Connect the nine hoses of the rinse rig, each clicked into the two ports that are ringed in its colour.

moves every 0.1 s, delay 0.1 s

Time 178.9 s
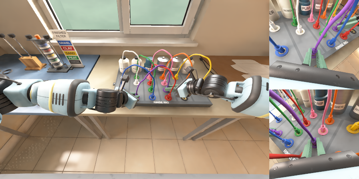C548 R549598338447564556573501568016e635550257 L506598323550564558575501434016e403549287 E500548

R501504501 L500504501495500503500
R500499501 L500500501
R500498501 L500499501
hold
hold
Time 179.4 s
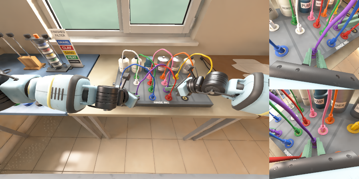C548 R549598337449568552573503568016e634549256 L506597322548568555575500434016e404545287 E500548

hold
R500500500
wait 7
R500500500500500500514 L499498500501500500514
hold
hold
L500502499
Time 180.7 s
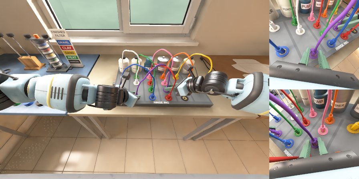C548 R549598337449568552573503568031e634549257 L506596323548568555575501434030e404545287 E500548

hold
R501496498 L499498498
R504489496 L496493496
R508480493 L493485492
R511473489 L491478488
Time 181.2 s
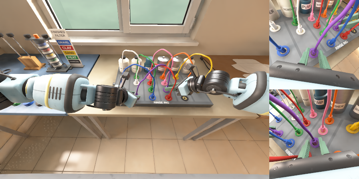C548 R549595336449568552573503568030e635548256 L505595322548568555575501434030e403544286 E500548

R513463486 L488470485e485479492
R515457483 L485464483e484475490
R516452482 L484460482e484473488
R515452482 L485460482499500500500e483474487
R514448485499500499500e503490490 L488457485498501500500e485470485
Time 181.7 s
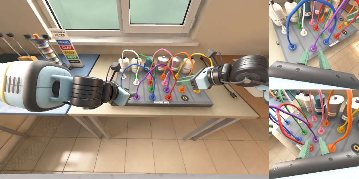C548 R557575328449568552574503568030e641541245 L498578314548568555575501434030e395533282 E500548

R512450487498500498500e502485493 L489459487497504502500e489472485
R508452491495500496500e497479503 L491460491495508505500e492473486
R504454495493500493500 L492462496493511507500e495474488
R501464498491500491500 L493470500491513509500
R499470500491501491526 L492476504491514510526
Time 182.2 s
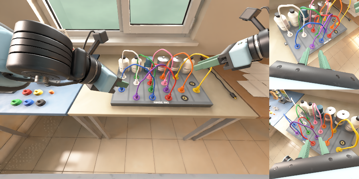C548 R562548323454575548574502568030e640532245 L492557308548575545568501427030e389519274 E500548

R498477500490501492500 L491482505492515510500
R497482500491501492500 L489485506493515510500
R496486499491500491500 L486488508493515511500
R495490499491500491500 L484492510494515512500
R495493498491501491500 L483495512495515512500
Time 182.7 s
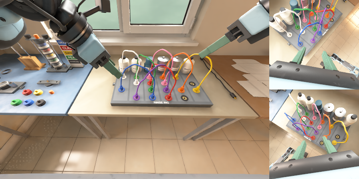C548 R561536322467588534575502567056e631521257 L487547311541588522545500411056e392514275 E500548

R494497497490501491500 L481498514495515512500
R493499495490501491500 L480499515496514512500
R492500494491500492500 L479500518497514512500
R492500493491500492500 L479500520498515513500
R491501492491501491500 L480500521498515513500
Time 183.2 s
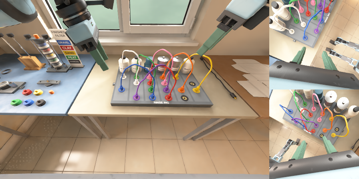C548 R558534320483597517576502566056e622514265 L476545319524597505519500402056e399513279 E500548

R489501490491501491500 L480500523499514513500
R488500489491500492500 L479500525500514513500e519493506
R487499488490500492500e479488510 L480500526501514513500e520492505
R486500487490501491500 L481499528502514513500
R484500485491501491500 L483499529502515513500
